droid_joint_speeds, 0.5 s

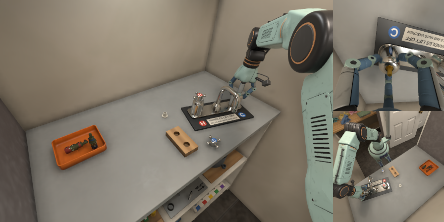R joints 45 34 69 9 69 -103, 418 -416 71, 1 0 -100, 57 82 1, 47, tips 0 -30 147, 29 17 147, -27 15 147. Torso joints 166. Base. Camera 122 237 490, 60 -48 -64, -59 -80 5

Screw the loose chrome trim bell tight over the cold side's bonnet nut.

[0.00, 0.01, -0.01, -0.01, 0.01, 0.60, 0.81, 0.000, 0.050, -0.027, -0.072, -0.040, -0.041, 0.065, -0.038, -0.043, 0.000, 0.000, 0.000, 0.000]
